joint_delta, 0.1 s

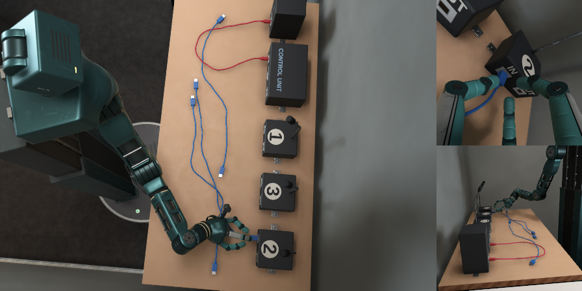R joints 76 19 77 52 -96 0, 374 -441 67, 78 -45 -44, -25 -87 44, 33, tips 0 -26 152, 19 11 150, -22 13 152. Torso joints 682. Base. Camera 292 -392 1487, 5 20 -98, 96 -27 0

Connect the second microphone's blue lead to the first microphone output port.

R505495525503483513503t500500500i503502501m499500500 B500500500
